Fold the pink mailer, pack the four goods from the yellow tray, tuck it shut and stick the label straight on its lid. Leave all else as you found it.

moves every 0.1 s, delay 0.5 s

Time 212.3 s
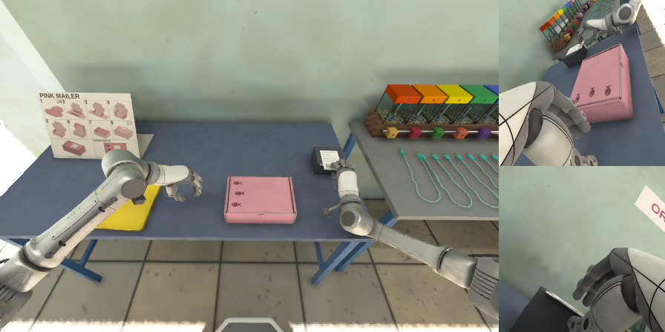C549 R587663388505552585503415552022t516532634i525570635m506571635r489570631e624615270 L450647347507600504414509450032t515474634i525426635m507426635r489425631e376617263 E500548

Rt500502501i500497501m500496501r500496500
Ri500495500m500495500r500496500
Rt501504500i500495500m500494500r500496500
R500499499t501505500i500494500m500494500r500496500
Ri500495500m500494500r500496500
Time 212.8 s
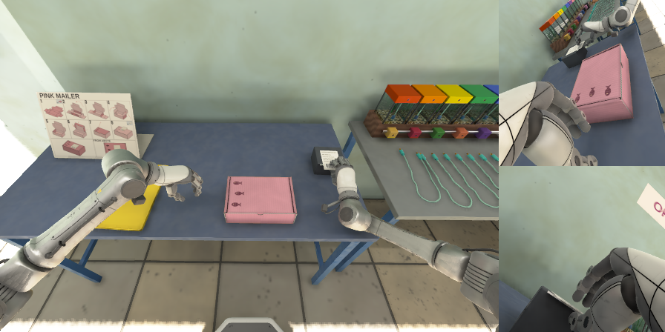C549 R587663391506553585503415553018t516535633i525568635m506570635r489570631e623615272 L450647347508600504414509450032t515474634i525426635m507426635r489425631e376617263 E500548

Rt501504500i500494500m500494500r500495500
Rt501504500i500494499m500494499r500495500
Rt500503500m500499499r500495500
Rt500504499i499498499m500498499r500494500
Rt501509496i499496498m500498498r500494500
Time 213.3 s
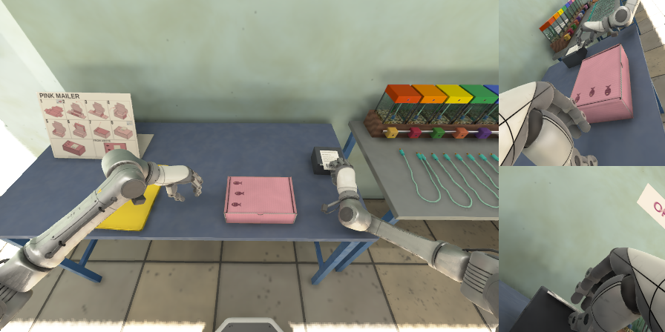C549 R587663391506553585503415553009t516538634i525563636m506563636r489565631e623615272 L450647347508600504414509450032t515474634i525426635m507426635r489425631e376617263 E500548

Rt501512495i498494497m500496498
Rt501511496r500498499
Rt501510497i499494498r500497499
Rt500510497
Rt500509497r500497499
